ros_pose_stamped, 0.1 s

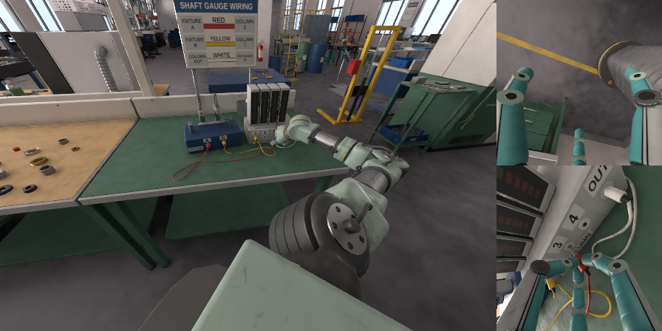R 308 -783 49, 54 -54 -64, -45 45 -77, 9, tips 0 -9 144, 13 6 146, -13 6 146. L 398 353 199, 0 0 -100, 0 -100 0, 142, tips 0 82 147, 71 -41 147, -71 -41 147. Base. Head -60 40. Camera 65 -75 490, 38 -66 -64, -87 -50 0
right_pose: {position: {x: 0.3076, y: -0.7834, z: 0.0494}, orientation: {x: -0.347, y: 0.837, z: -0.392, w: 0.160}}
right_gripper: {position: 0.0094}
right_thumb: {thumb_x: 0.0000, thumb_y: -0.0094, thumb_z: 0.1438}
right_index: {index_x: 0.0128, index_y: 0.0058, index_z: 0.1460}
right_middle: {middle_x: -0.0134, middle_y: 0.0062, middle_z: 0.1457}
left_pose: {position: {x: 0.3981, y: 0.3534, z: 0.1986}, orientation: {x: -1.000, y: 0.000, z: 0.001, w: 0.001}}
left_gripper: {position: 0.1421}
left_thumb: {thumb_x: 0.0000, thumb_y: 0.0820, thumb_z: 0.1466}
left_index: {index_x: 0.0711, index_y: -0.0410, index_z: 0.1465}
left_middle: {middle_x: -0.0711, middle_y: -0.0410, middle_z: 0.1465}
base: {forward: 0.0000, left: 0.0000, turn_left: 0.000}
head: {pan: -1.046, tilt: 0.698}

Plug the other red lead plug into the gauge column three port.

right_pose: {position: {x: 0.3130, y: -0.7910, z: 0.0495}, orientation: {x: -0.347, y: 0.837, z: -0.392, w: 0.160}}
right_gripper: {position: 0.0000}
right_thumb: {thumb_x: 0.0000, thumb_y: -0.0084, thumb_z: 0.1442}
right_index: {index_x: 0.0048, index_y: 0.0029, index_z: 0.1420}
right_middle: {middle_x: -0.0063, middle_y: 0.0033, middle_z: 0.1427}
left_pose: {position: {x: 0.3983, y: 0.3533, z: 0.1987}, orientation: {x: -1.000, y: 0.000, z: 0.001, w: 0.001}}
base: {forward: -0.0001, left: -0.0001, turn_left: 0.000}
